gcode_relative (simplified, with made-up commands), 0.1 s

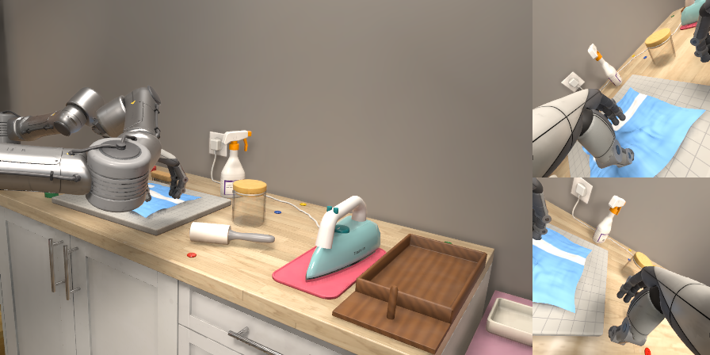R 668 -16 109, 2 0 -100, 100 2 2, 53, tips 13 16 134, 25 85 135, 6 86 135, -11 86 131. L 662 211 109, 1 0 -100, -100 -2 -1, 53, tips 13 -16 134, 25 -86 136, 6 -85 135, -11 -87 131. Base. Camera 227 -1124 471, 55 79 -25, 83 -56 5

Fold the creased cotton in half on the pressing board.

T1 G91 G1 X-0.4 Y0.4 Z0.2 A0.0 B0.0 C0.0 S53.0
T2 G91 G1 X-0.4 Y0.4 Z0.2 A0.0 B0.0 C0.0 S53.3
M100 (base) 6.0 -8.9 1.4
